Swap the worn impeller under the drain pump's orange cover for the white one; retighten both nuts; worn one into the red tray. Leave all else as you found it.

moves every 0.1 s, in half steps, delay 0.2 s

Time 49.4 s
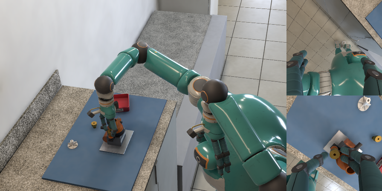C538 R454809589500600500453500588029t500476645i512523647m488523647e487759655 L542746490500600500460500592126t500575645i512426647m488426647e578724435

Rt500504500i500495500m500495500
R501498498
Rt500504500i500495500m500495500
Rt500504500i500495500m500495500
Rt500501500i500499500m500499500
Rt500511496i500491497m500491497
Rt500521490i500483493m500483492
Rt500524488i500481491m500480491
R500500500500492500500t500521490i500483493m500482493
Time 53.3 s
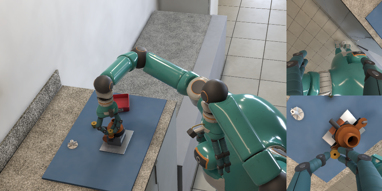C538 R453809589500600500586500551016t500482645i512516647m488516647e485765655 L542746490500600500460500592126t500575645i512426647m488426647e577725435

R500498500t500505498i500495498m500496498
Rt500501500i500499500m500499500
R500492500500526500500t500499500i500501500m500501500
R499484502500572500500t500497500i500503500m500503500
R499482502500604500500t500496500i500504500m500503500e503484499
R499492502500614500500i500505500m500505500e505486503
R499498502500616500500e503492502
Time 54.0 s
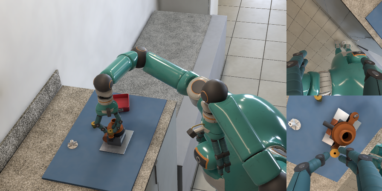C538 R453807589500600500598500519021t500480645i512518647m488518647e485764655 L542746490500600500460500592126t500575645i512426647m488426647e577725435

R502500501500616500500
R502502501500616500500t500499500
R502500501498616499500
R502500501498616499500
R502500501500616500500e503492502
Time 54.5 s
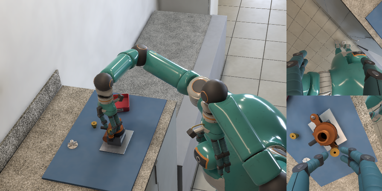C538 R453806589500600500563500422028t500477646i512523647m488522647e486762655 L542746490500600500460500592126t500575645i512426647m488426647e578724435

R500500500500616500500
R501498498498618499500
R503500499498618499500
R503500499500616500500e503490502
R501500498500616500500
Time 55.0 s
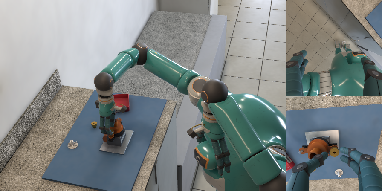C538 R454806589500600500461500408029t500476646i512523647m488522647e486760655 L542746490500600500460500592126t500575645i512426647m488426647e578724435

R501500498498616499500
R500498500498616499500
R500500500500616500500
R499500497500616500500
R499500497500616500500e501492498
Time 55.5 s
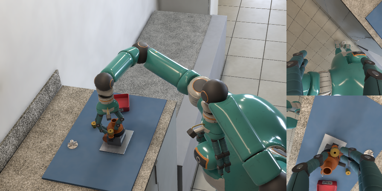C538 R454806589500600500400500491029t500476646i512523647m488522647e487759655 L542746490500600500460500592126t500575645i512426647m488426647e577724435

R498504499500616500500
R498508499500616500500
R500510500498592499500
R500504500499546502500
hold
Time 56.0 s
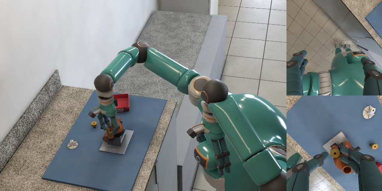C538 R454807589500600500444500583029t500476646i512523647m488522647e487758655 L542746490500600500460500592126t500575645i512426647m488426647e578724435

R500500500500500500500
hold
hold
R501506498t500505500i500494500m500494500
R501512498500498500500
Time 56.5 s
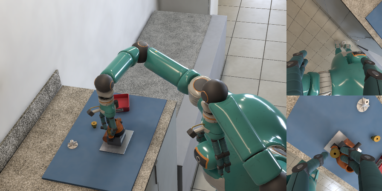C538 R454807589500600500453500588029t500476646i512523647m488522647e487758655 L542746490500600500460500592126t500575645i512426647m488426647e578724435

R500508500500490500500t500505500i500494500m500494500
R500502500500476500500t500503499i500498499m500497499
R500500500500444500500t500510496i500492497m500492497
R502500501500414500500t500517492i500487494m500487494e502498501
R502500501500398500500t500519492i500485494m500485494
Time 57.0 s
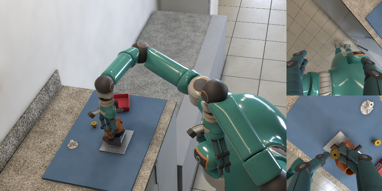C538 R454809589500600500442500581019t500481645i512518647m488517647e487759655 L542746490500600500460500592126t500575645i512426647m488426647e578724435

R500498500502396501500t500519491i500484494m500485494
R500498500502396501500t500521490i500483493m500484493
R500498500500394500500
R499498502500394500500t500520490
R499498502500396500500m500485494e502496501
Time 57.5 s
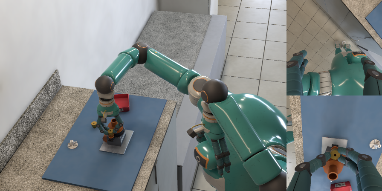C538 R454809589500600500400500501015t500484644i512516646m488515646e487759655 L542746490500600500460500592126t500575645i512426647m488426647e578724435

R498498499500396500500
R498498499500396500500
R498498499500394500500
R498498499502394501500
R498498499502396501500
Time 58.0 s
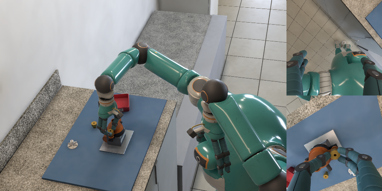C538 R454809589500600500443500418015t500484644i512516646m488515646e487760656 L542746490500600500460500592126t500575645i512426647m488426647e578724435

R498498499500396500500
R498498499500394500500
R499498497500394500500e497500496
R499498497502396501500
R499498497502396501500
